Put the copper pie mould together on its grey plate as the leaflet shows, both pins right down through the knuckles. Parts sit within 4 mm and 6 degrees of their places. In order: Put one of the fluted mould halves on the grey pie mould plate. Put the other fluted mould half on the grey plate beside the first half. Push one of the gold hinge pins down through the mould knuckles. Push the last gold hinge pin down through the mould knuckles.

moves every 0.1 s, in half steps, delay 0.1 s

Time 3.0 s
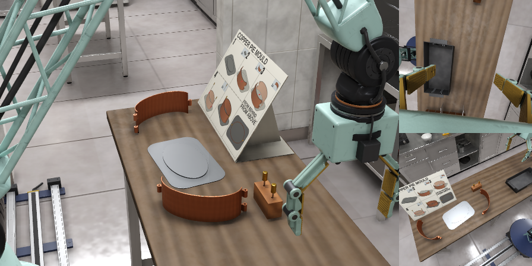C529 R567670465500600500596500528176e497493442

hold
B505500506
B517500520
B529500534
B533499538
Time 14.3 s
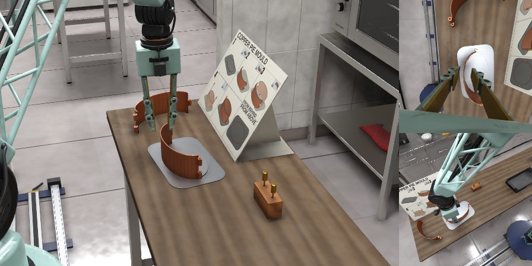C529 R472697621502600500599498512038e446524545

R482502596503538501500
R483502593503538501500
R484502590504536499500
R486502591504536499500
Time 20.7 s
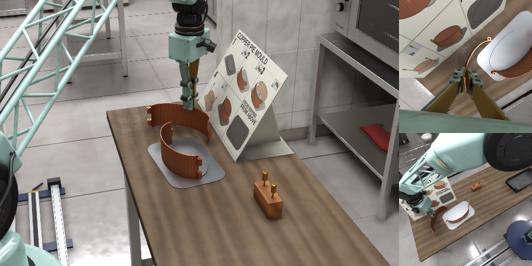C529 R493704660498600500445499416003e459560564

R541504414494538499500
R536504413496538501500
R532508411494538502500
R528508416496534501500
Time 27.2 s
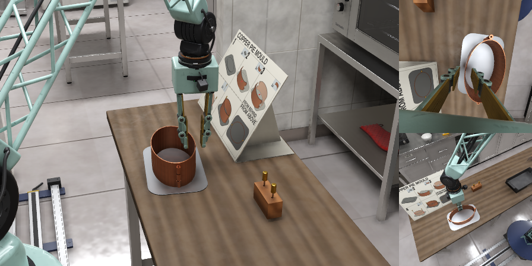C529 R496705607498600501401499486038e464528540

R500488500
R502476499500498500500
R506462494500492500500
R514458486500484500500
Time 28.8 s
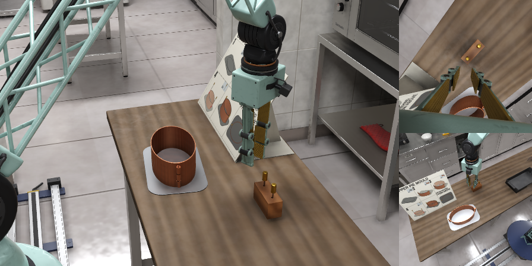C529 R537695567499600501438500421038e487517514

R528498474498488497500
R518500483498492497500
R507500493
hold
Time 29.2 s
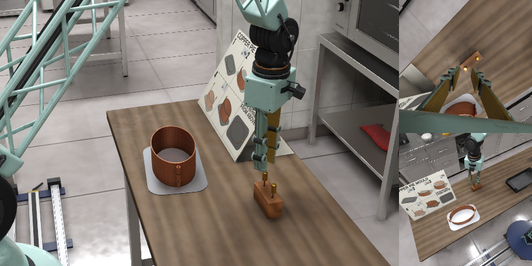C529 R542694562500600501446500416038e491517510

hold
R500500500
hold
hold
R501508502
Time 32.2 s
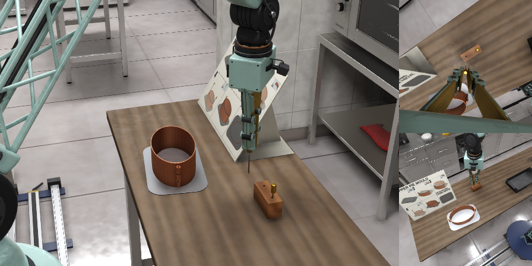C529 R530682566501600500464501407012e480508508

R400486526499464503500
R400486526498464504500
R400486526498464504500
R407488526501466504500
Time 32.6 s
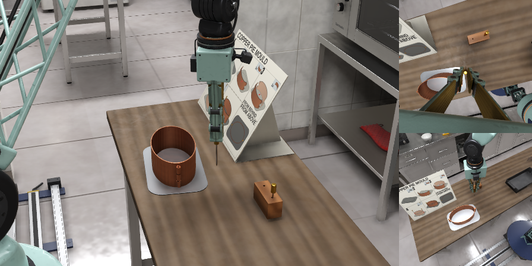C529 R508679571502600500490500400012e467503510

R418488521501470504500
R435490517501476504500
R448492513501482504500
R465496509501488504500
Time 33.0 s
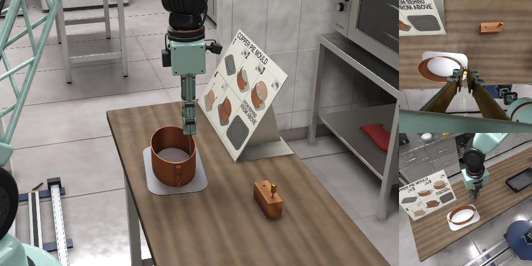C529 R492676575502600500511500401012e456499512

R477498506499492503500
R489500502499496503500
hold
hold
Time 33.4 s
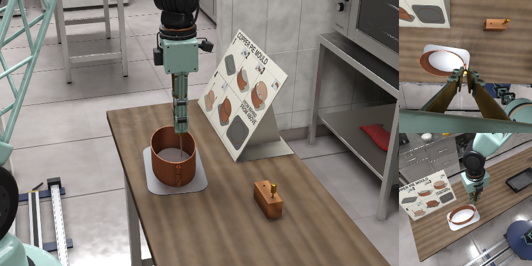C529 R487676576500600500516500401012e453498512

hold
hold
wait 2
R493510500
R488518501
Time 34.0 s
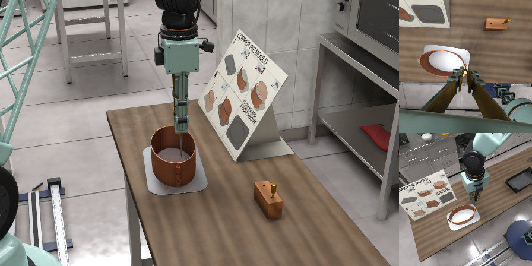C529 R488676576500600500516500401012e453499512

R488524501
R492522498
R494518499
R497516499
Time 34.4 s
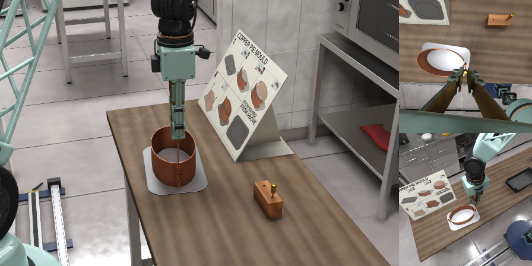C529 R485681576500600500516500401012e453501515

R499516498
R502520499
R501524497503500501500
R501530497504500499500
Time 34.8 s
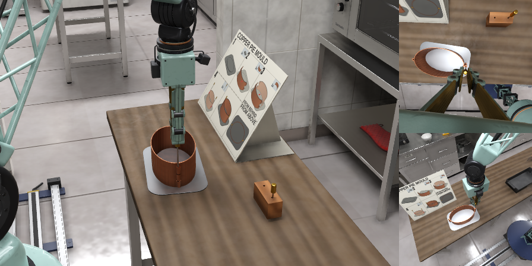C529 R485685576500600500516500401012e454502517

R501538497504500499500
R502542499
R500546500
R500544500
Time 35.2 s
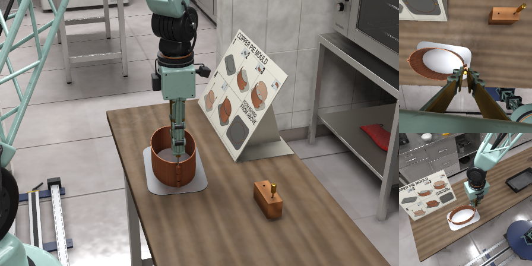C529 R485693576500600502516502401012e457506521

R500536500
R499528498
R500514500
hold
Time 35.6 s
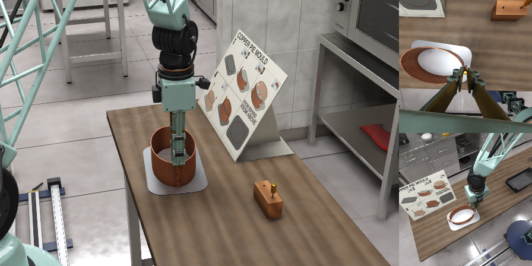C529 R485701576500600502516502401012e460511526

hold
hold
R500500500500500500526
hold
hold
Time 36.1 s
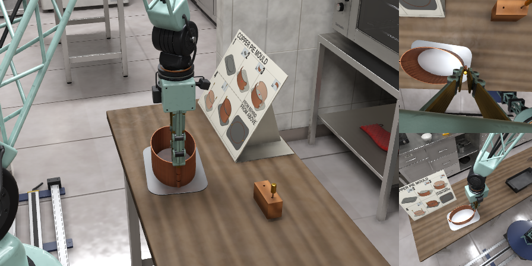C529 R485701576500600502516502401014e460511526

hold
hold
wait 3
R500490500
R504480499
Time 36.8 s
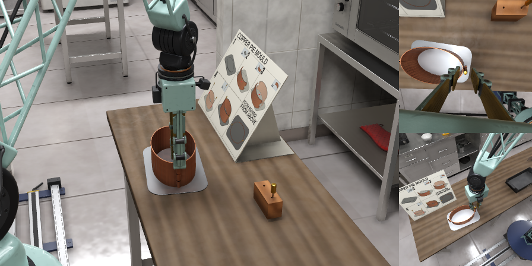C529 R485701576500600502516502401038e460511526

R523470492
R549470484
R575480476
R591492470498500501500
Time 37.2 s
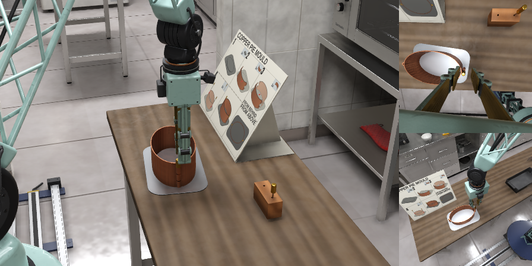C529 R491695574500600502516502401038e461508521

R600498466
R599500460
R596500457498500497500
R595502455
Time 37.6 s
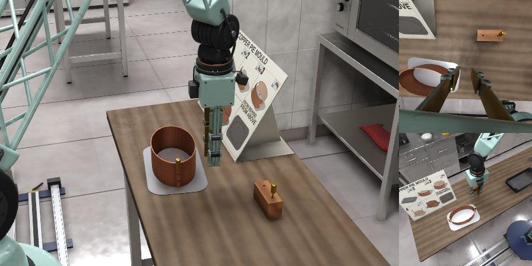C529 R511694567498600502516502401038e474510515

R594500454
R591500453498500497500
R583502454
R573502461
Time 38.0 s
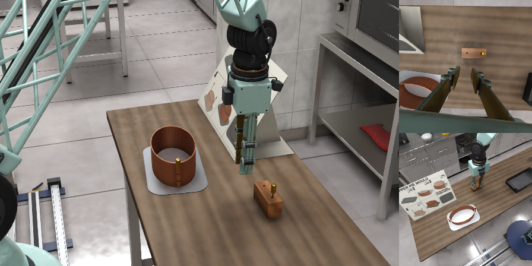C529 R531694557498600501516501401038e486512508

R557502467
R543500474
R529500483
R519500489498500497500
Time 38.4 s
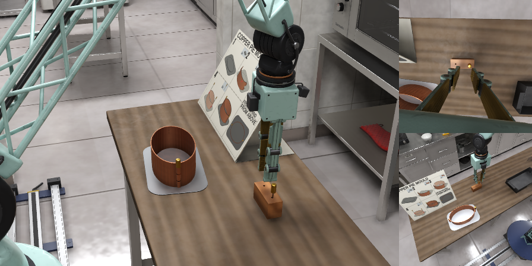C529 R543694550499600501516501401038e493514503

R509500496
hold
hold
R500500500
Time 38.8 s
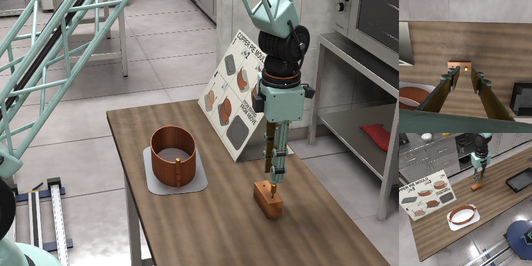C529 R546694549500600500516500401038e494514503

hold
hold
R502508499
R503518498
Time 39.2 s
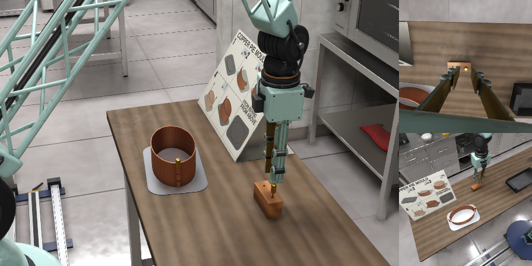C529 R546694549500600500516500401038e494514503

R503530498
R501536497
R501530497
R502518499
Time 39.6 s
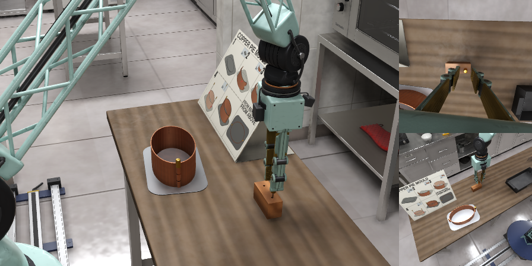C529 R547701548500600500516500401038e497518505

R500506500
hold
hold
hold
R500500500500500500462
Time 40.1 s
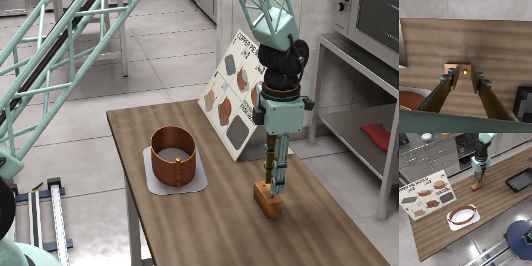C529 R547702548500600500516500401038e498519505

hold
hold
hold
hold
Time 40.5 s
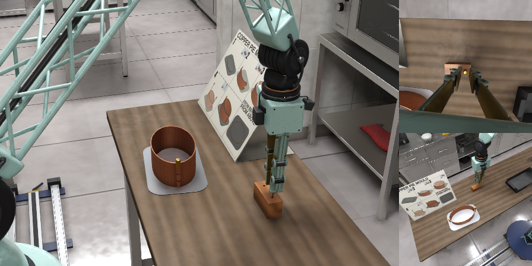C529 R547702548500600500516500401018e498519505

hold
hold
hold
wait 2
R500482500
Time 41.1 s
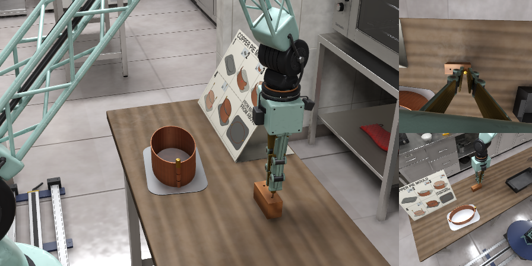C529 R547702548500600500516500401012e498519505

R500458500
R500428500
R496416505
R475430531
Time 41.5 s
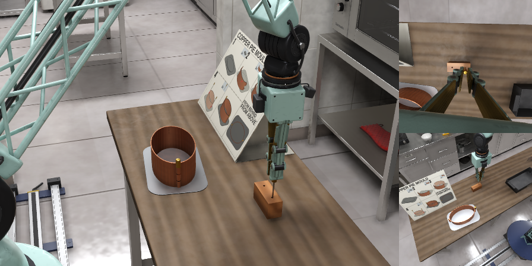C529 R547692548501600501516500401012e494514502

R452454561
R436474581
R433482586
R433486586
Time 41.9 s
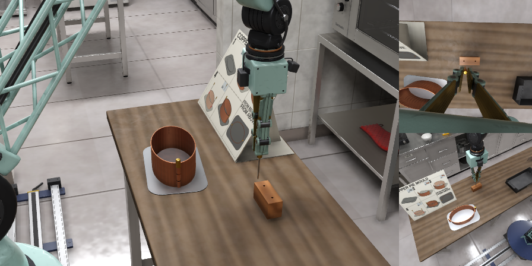C529 R536682561501600499516499401012e484508504

R433488586
R431490587
R430492586
R431492587
